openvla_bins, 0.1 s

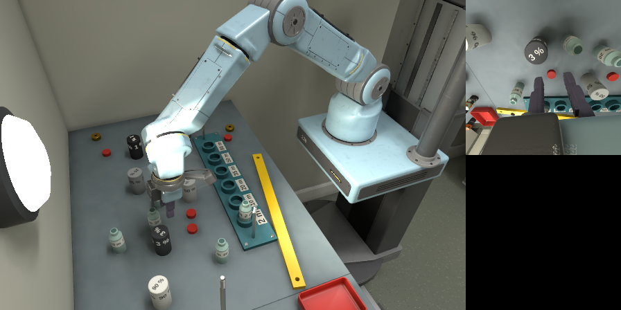R -144 126 799, -9 79 61, -49 -56 66, 30. Camera 736, 0 -76 -65

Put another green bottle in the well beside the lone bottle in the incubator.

110 131 125 128 124 126 105
